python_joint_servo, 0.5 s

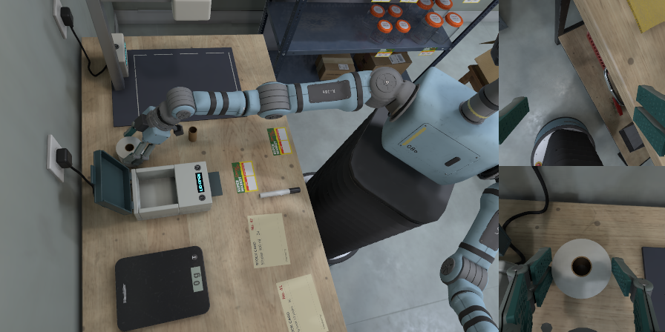R joints 65 48 30 19 -64 0, 508 -691 958, 46 -41 -79, -67 -75 0, 74. L joints 56 4 76 13 -114 -158, 565 206 955, 30 -15 -94, 27 -93 24, 120. Torso joints 304. Camera 755 -302 1800, -43 -10 -90, -54 82 17
right.servo_j([1.130, 0.845, 0.528, 0.330, -1.117, 0.006])
right.gripper.move(0.074)
left.servo_j([0.982, 0.077, 1.320, 0.233, -1.987, -2.759])
left.gripper.move(0.120)
torso.move(0.304)

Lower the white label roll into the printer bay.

right.servo_j([1.135, 0.850, 0.560, 0.326, -1.153, 0.013])
right.gripper.move(0.060)
left.servo_j([0.981, 0.078, 1.322, 0.235, -1.988, -2.759])
